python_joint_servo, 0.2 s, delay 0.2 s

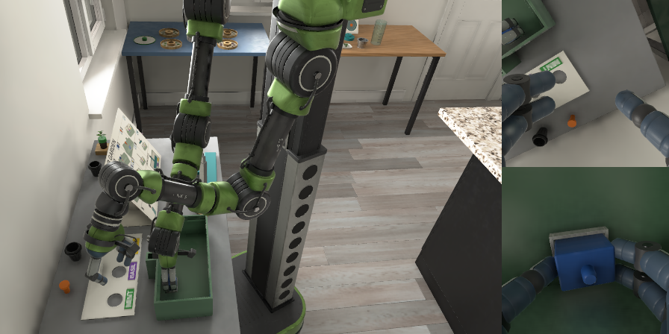R joints -48 25 40 -9 -94 -16, 393 110 821, 6 15 -99, 40 90 16, 39, tips 0 -29 145, 12 28 147, -12 28 147. L joints -5 11 112 -22 -89 -151, 559 221 1131, 0 0 -100, 87 50 0, 48, tips 0 33 145, 12 -32 147, -12 -32 147. Torso joints 816. Base. Camera 613 828 1916, -44 -63 -64, -85 53 6
right.servo_j([-0.838, 0.429, 0.704, -0.159, -1.642, -0.286])
right.gripper.move(0.039)
right.move_thumb(0.000, -0.029, 0.145)
right.move_index(0.012, 0.028, 0.147)
right.move_middle(-0.012, 0.028, 0.147)
left.servo_j([-0.088, 0.193, 1.963, -0.378, -1.551, -2.641])
left.gripper.move(0.048)
left.move_thumb(0.000, 0.033, 0.145)
left.move_index(0.012, -0.032, 0.147)
left.move_middle(-0.012, -0.032, 0.147)
torso.move(0.816)
base.move(0.000, 0.000, 0.000)

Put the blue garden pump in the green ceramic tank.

right.servo_j([-0.838, 0.446, 0.655, -0.159, -1.611, -0.281])
right.gripper.move(0.025)
right.move_thumb(0.000, -0.026, 0.145)
right.move_index(0.012, 0.026, 0.146)
right.move_middle(-0.012, 0.026, 0.146)
left.gripper.move(0.049)
left.move_thumb(0.000, 0.034, 0.145)
